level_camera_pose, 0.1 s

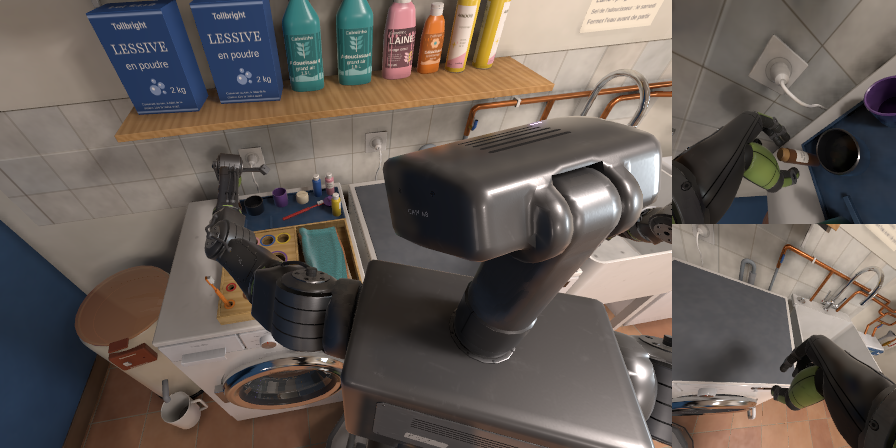R 526 575 471, -17 98 5, 25 -1 97, 13, tips 15 27 125, 15 67 126, 6 44 74, -9 40 66, -21 39 60. L -391 691 851, -28 96 2, 23 9 -97, 43, tips 15 -18 124, 24 -76 125, 6 -76 125, -10 -40 67, -21 -39 59. Base. Camera 788, -3 72 70, 100 5 0
R631644368483598505525499597013t500500500i500500500m500500500r500500500l500500500 L402673463472596502523509403043t500500500i500500500m500500500r500500500l500500500 B500500500

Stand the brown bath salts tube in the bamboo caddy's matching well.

R631644368483598505525499597012l501500499 L402675463472596503523510403043m500499500r499500500
